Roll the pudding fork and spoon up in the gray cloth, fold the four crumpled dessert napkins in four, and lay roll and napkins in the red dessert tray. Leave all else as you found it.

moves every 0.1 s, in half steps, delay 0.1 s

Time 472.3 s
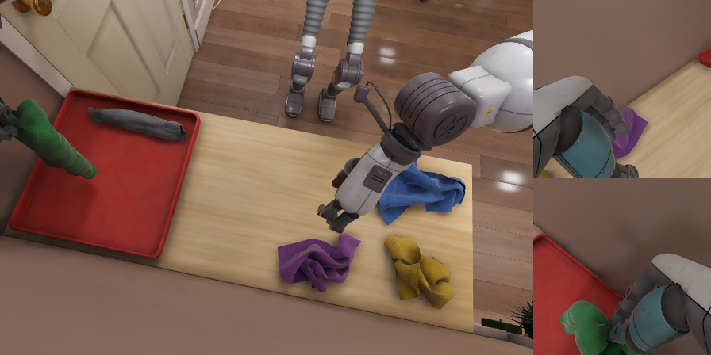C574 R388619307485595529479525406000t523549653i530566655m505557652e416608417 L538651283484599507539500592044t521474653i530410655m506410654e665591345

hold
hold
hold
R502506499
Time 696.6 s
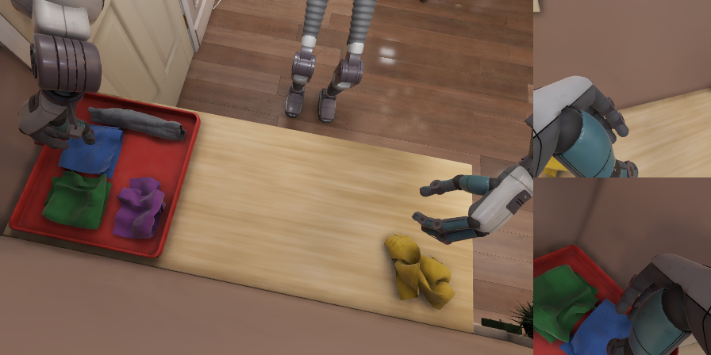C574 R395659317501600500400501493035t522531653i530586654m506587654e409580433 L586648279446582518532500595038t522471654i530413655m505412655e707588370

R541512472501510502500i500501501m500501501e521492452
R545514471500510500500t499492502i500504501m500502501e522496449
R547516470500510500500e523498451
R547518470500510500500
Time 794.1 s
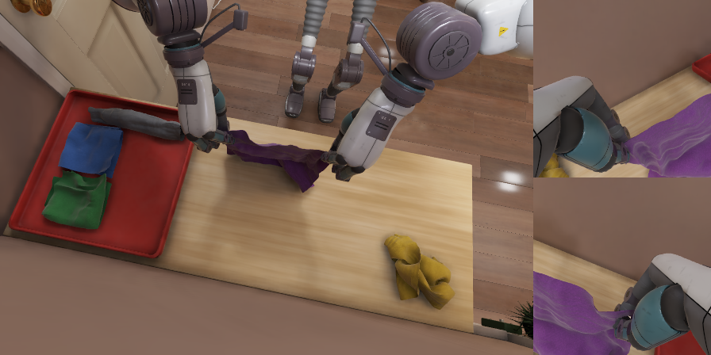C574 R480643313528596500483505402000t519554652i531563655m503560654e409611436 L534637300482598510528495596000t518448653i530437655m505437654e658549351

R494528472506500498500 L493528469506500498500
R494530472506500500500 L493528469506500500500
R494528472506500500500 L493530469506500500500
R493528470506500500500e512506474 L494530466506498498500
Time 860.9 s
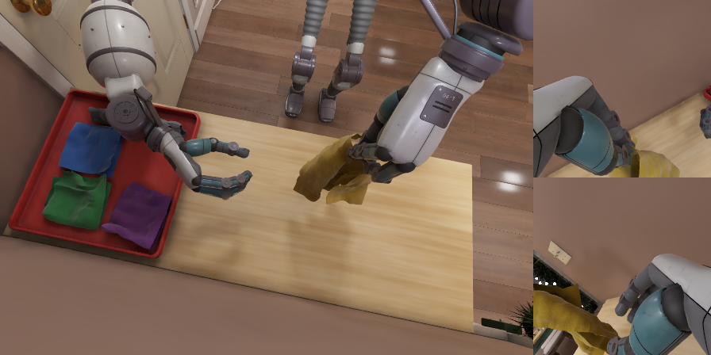C574 R489651300598520510510500401031t521532653i530584654m506584655e414628432 L539608291480598506528500596000t519452654i531442654m503439655e663539358

hold
hold
hold
hold
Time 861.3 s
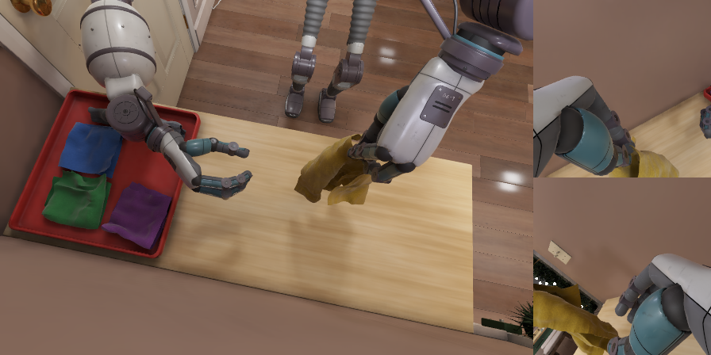C574 R489651300598520510510500401031t521532653i530584654m506584655e414628432 L539608291480598506528500596000t519452654i531442654m503439655e663539358

hold
hold
hold
hold
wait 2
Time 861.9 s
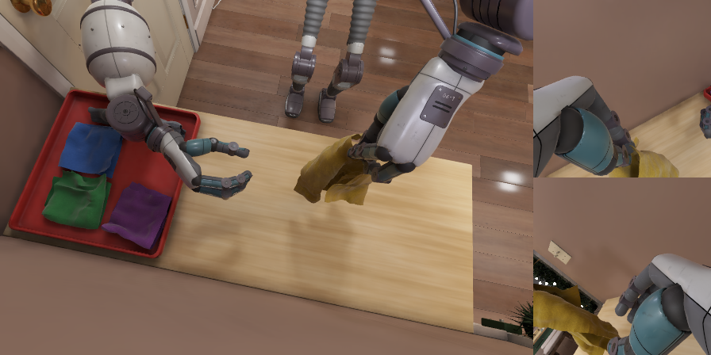C574 R489651300598520510510500401031t521532653i530584654m506584655e414628432 L539608291480598506528500596000t519452654i531442654m503439655e663539358

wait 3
R504494499501500502500t500502500i500499500m500498500 L500500500500506500500
R506488498501500504500t501503500m500499500e500500500 L500500500500512500500
R509482497500502506500t501512498i500493499m500496499e499500503 L499500498500518500500
R512482498498504507500t500501500i500498500m500499500e498498505 L499500498500522500500
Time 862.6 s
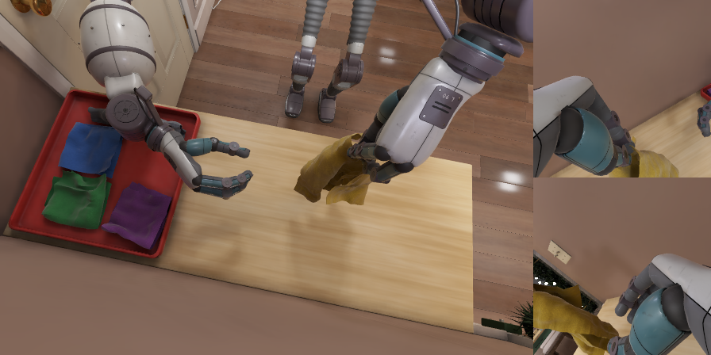C574 R489649300597521510510500401029t521533653i530583654m506583655e414627432 L538608291480598506532500595000t519452654i531442654m503439655e663540358

R511478496499504509500t501508498i500495499m500496499e496492506 L500498500501526502500
R514476497499504509500t500495501i500502501m500500501e496488501 L502498499501530502500
R515474494500504511500e496488499 L501500497503532501500
R518472496500504511500e495482498 L499500498500534500500
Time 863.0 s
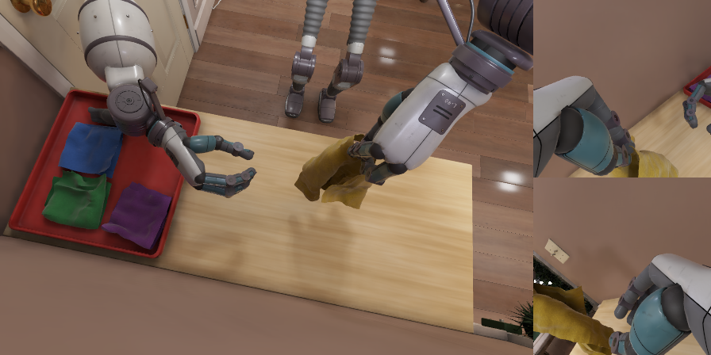C574 R491645300596526507508500400019t522540652i530579654m506580654e413626432 L539608291482598510548500588000t519451654i531442654m503439655e666545356

R518472496500504513500m500501500 L499502498500536500500
R518468496500504513500 L497498499501536502500e503536486
R518468496500504513500 L499498498503538501500
R518468496500504511500 L500498500503538501500
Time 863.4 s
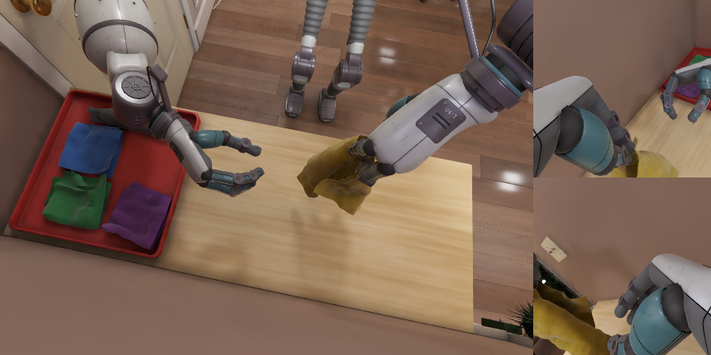C574 R495640298594534505505501400026t522535653i530581655m506581655e412621432 L538608291485598514568500573000t518451654i531442653m503439655e667553353

R517468494498506511500 L500502500501538502500
R519468493498506513500 L497502499501538502500
R519470495500504513500 L497500499500536500500e484534485
R518470496500504511500 L497498499500534500500
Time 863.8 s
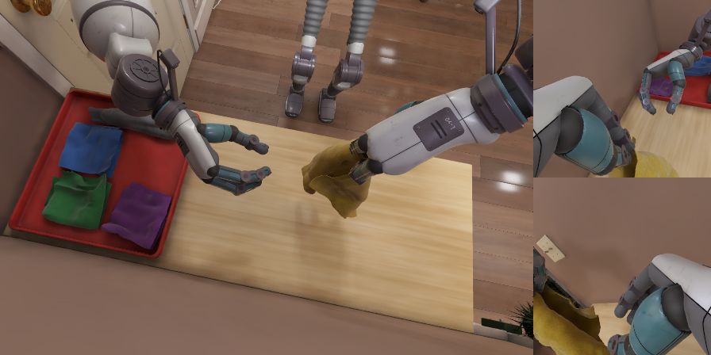C574 R499634297591541501501501400026t522535653i530581655m506582655e411615431 L539608291488598517585500553000t518451654i531442653m503438655e666562350

R516472496500504511500 L497498499500534500500
R514474497500504511500 L498500501502532499500
R513476495499504509500 L500500500502528499500e474516488
R511480496499502509500 L499500498500524500500
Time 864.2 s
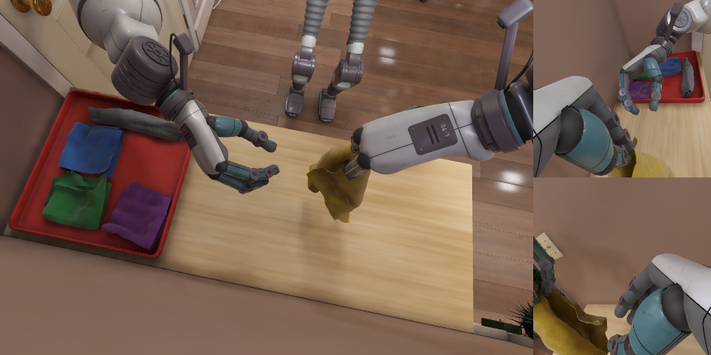C574 R502628296588548499498501400026t522535653i530581655m506582655e411609429 L538608291493598520595500532000t518451654i531442653m503438655e661568347

R512482498500502506500 L497500499500522500500
R508484499500502506500e501478496 L498500501500518500500
R504492499e499482498
R502496499 L500498500500504500500
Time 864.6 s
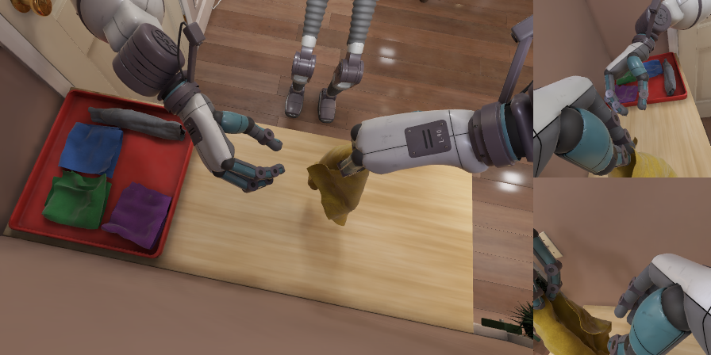C574 R504625296585552497497500400026t522535653i530581655m506582655e411605428 L539608290496598521599500517000t518451653i531442653m503438655e657570345

hold
hold
hold
hold
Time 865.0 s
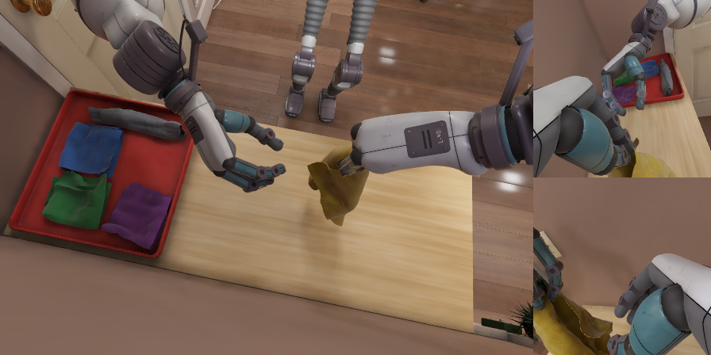C574 R504625295585553497496500400026t522535653i530581655m506582655e411604427 L539608290497598521599500516000t518451653i531442653m503438655e657570345

hold
hold
hold
hold
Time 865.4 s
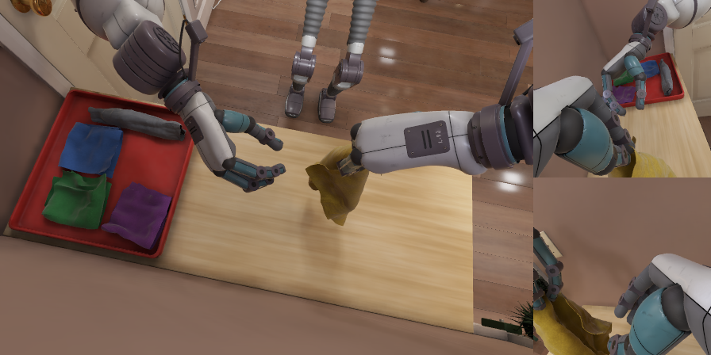C574 R504625296585553497496500400026t522535653i530581655m506582655e411604427 L539608290497598521599500516000t518451653i531442653m503438655e657570345

hold
hold
hold
hold
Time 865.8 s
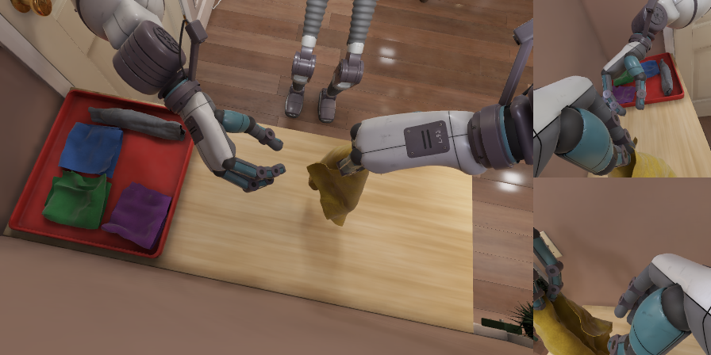C574 R504625296585553497496500400026t522535653i530581655m506582655e411604427 L539608290497598521599500516000t518451653i531442653m503438655e657570345

hold
R510504498492500503500t500498500i500502500m500502500
R521506499484498504500t500497500i500504500m500503500
R532510499481496505500i500503500
R535510496479498506500t500498500
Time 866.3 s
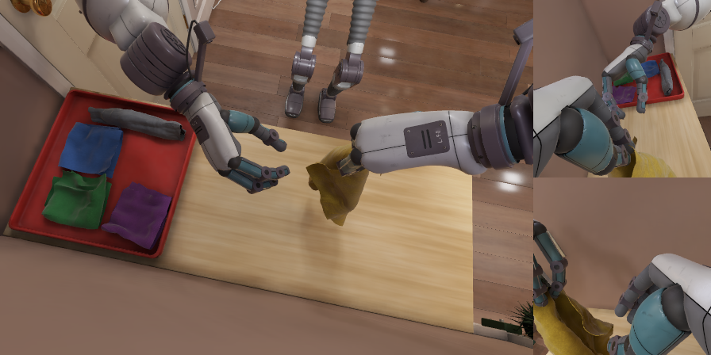C574 R507625295584554494497493400030t521533653i530584655m506584655e411604427 L539608291497598521599500516000t518451653i531442653m503438655e657570345

R537512495479498506500
R535512496481498505500
R530514495486498503500
R528516496490498502500
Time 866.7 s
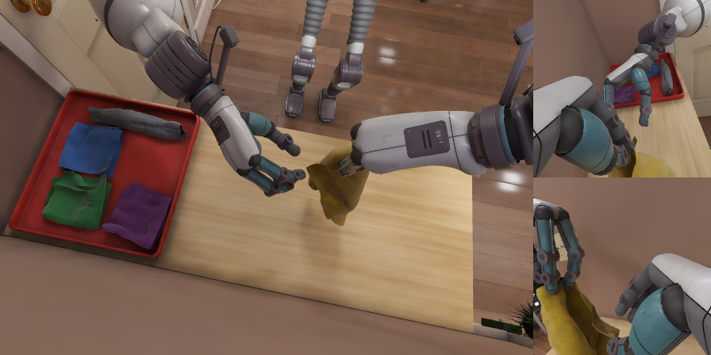C574 R514628294582557488500479402032t521532653i530584655m506584655e412607425 L539608290497598521599500516000t518451653i531442653m503438655e657570345

R528520496494498500500
R528520496494498500500
R526518495494500500500e506500487
R522518496
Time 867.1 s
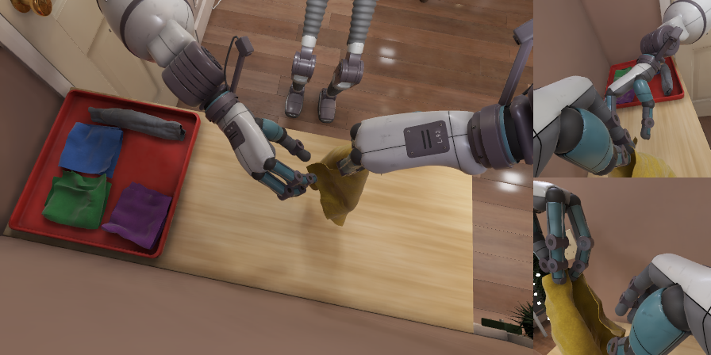C574 R519632293582556486501475403032t521532653i530584655m506584655e413610423 L539608290497598521599500516000t518451653i531442653m503438655e657570345

R518512498496500501500
R515510499
R508506499
hold
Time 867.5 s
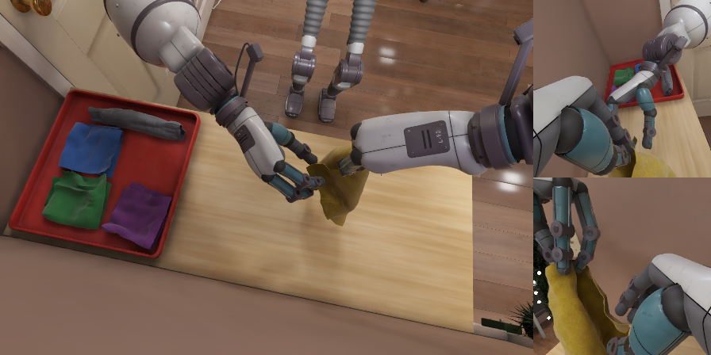C574 R523634292581557485501472404032t521532653i530584655m506584655e414609421 L539608290497598521599500516000t518451653i531442653m503438655e657570345

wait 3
R502500499t500502500i500497500m500498500
R504498501t500504499i500497499m500498499
R507498502t501512498i500492498m500496499
R507498502t500501500i500499500m500499500
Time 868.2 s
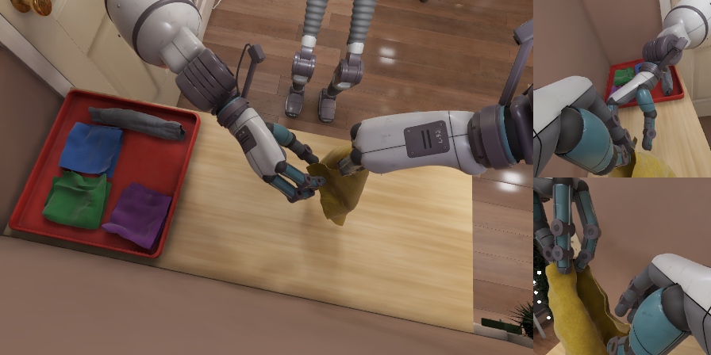C574 R523634292581557485501473404028t522534653i530582654m506583654e415609420 L539608290497598521599500516000t518451653i531442653m503438655e657570345

R504498501t500506498i500495499m500497499
Rt499496501i500503501m500500501
hold
Ri500501501m500500501
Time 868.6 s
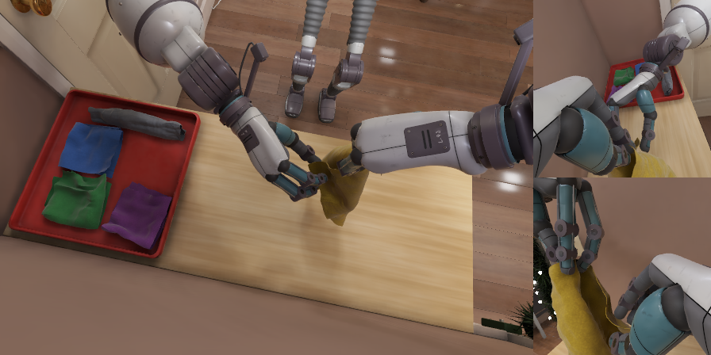C574 R524634293581557485501473404020t522539652i530578654m506580654e415609420 L539608290497598521599500516000t518451653i531442653m503438655e657570345

Rt500502501i500496500m500496500
Rt500504500m500494499
Rt500505500i500495500m500494500
Rt500505500i500496500m500495500
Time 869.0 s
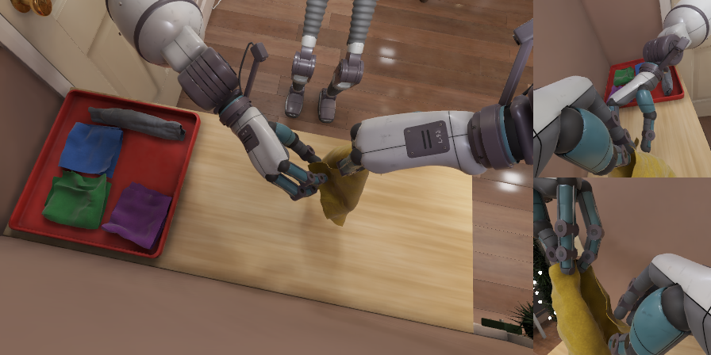C574 R524634293581557485501473404019t521538653i530577654m506578655e415609420 L539608290497598521599500516000t518451653i531442653m503438655e657570345

Rt500504500i500495500m500495500
Rt500504500i500495500m500495500
Rt500505500i500495500m500495500
Ri500495500m500495500
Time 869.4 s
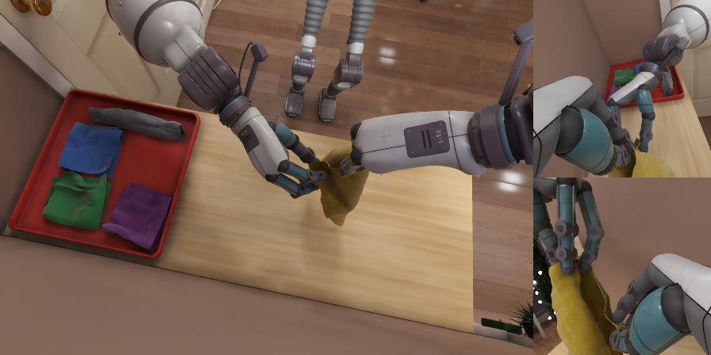C574 R524634293581557485501473404008t521543653i530572655m506572655e415609420 L539608290497598521599500516000t518451653i531442653m503438655e657570345

Rt500505500i500495500m500495500
Rt500505500i500495500m500495500
Rt500505500i500494500m500495500
Rt500505500i500494499m500495500
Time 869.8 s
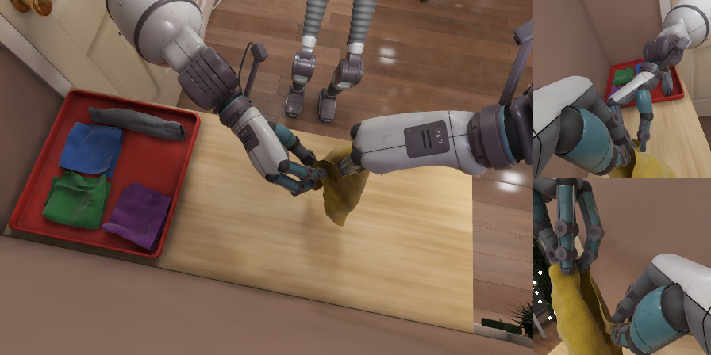C574 R524634293581557485501473404000t521548653i530567655m506566655e415609420 L539608290497598521599500516000t518451653i531442653m503438655e657570345

Rt500507500
Rt501510497i500492497m500497498
Rt503525491i499484494m501493496
Rt505538484i498476490m501489494
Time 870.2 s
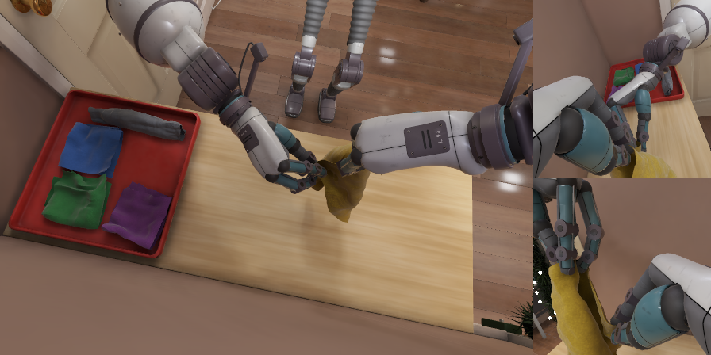C574 R524634293581557485501473404000t520547655i530564655m506562655e415609420 L539608290497598521599500516000t518451653i531442653m503438655e657570345

Rt506542481i498474488m501488494
hold
hold
hold
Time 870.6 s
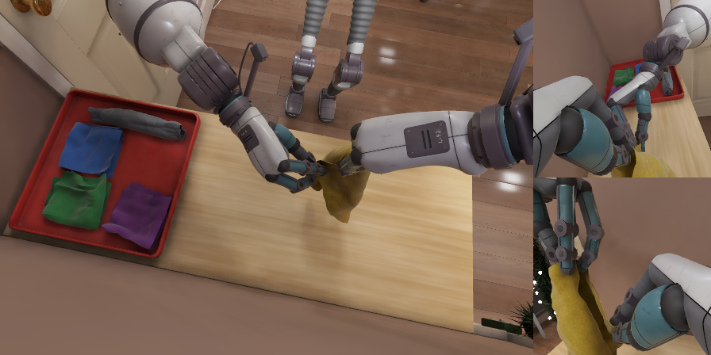C574 R524634293581557485501473404000t519549654i530562655m505559654e415609420 L539608290497598521599500516000t518451653i531442653m503438655e657570345

Rt507539482
hold
hold
hold
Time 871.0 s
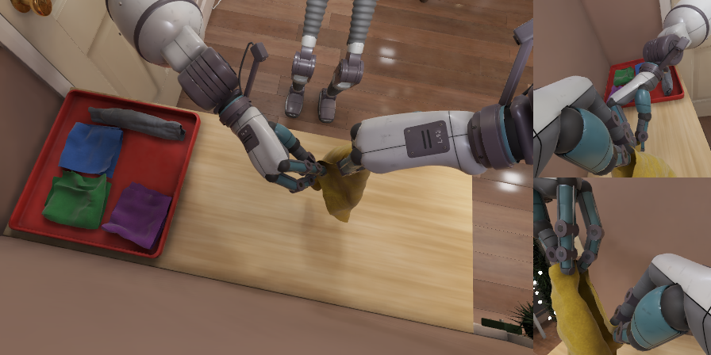C574 R524634293581557485501473404000t518550654i530562655m505559654e415609420 L539608290497598521599500516000t518451653i531442653m503438655e657570345

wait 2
R490494502501502504500 L494500502501500502500
R478486504503502509500 L491500503499500504500
R469476507507504512500 L487502505498500507500
R465476509507504514500 L486502507498500507500
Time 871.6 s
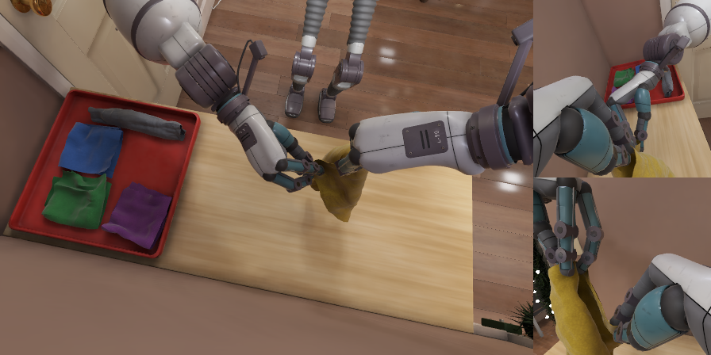C574 R522633293579559485501473404000t518550654i530561655m505559654e414606421 L537608291495598521599501516000t518451653i531442653m503438655e657571344

R461472510508506516500 L483504506498500507500
R459470509509506518500e491458516 L481502507499502509500
R459468509509506518500e491458516 L479502508499502509500
R459468509509506518500 L479502508499500509500
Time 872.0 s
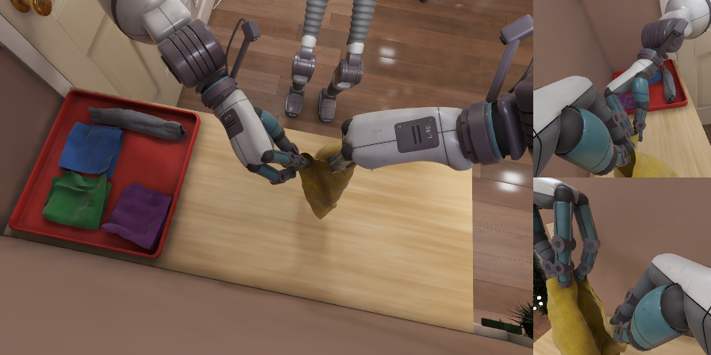C574 R514628295572568485500479402000t518550654i530562655m504559654e412599424 L534609292491598520599506515000t518451654i531442653m503438655e657573344

R459470511511504517500 L479506508499500509500
R462466507511504517500 L479502508498500511500
R466466506509504520500 L479504508498500511500
R468464505509506520500e500484500 L479506508500500511500e504510499
